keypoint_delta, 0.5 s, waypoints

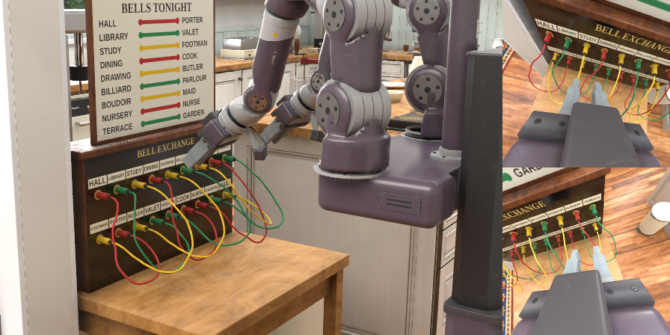R 48 348 1847, -56 67 48, 66 2 75, 27. L -121 357 1638, -64 68 36, 48 -1 88, 27. Base. Camera 646, 0 22 97, 100 -1 0

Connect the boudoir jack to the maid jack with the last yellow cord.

R499497490502500504503499503 L487496421492498494495497493 B500500500
